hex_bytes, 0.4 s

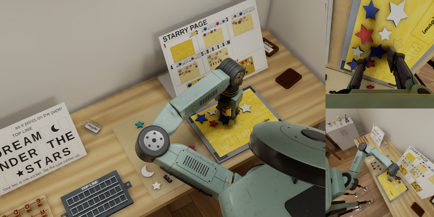R 179 1256 891, 1 100 -1, 82 -1 -58, 42. Base. Camera 2147, -4 80 60, 100 5 0

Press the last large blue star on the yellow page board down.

8008EE8577617F9803A57800800800
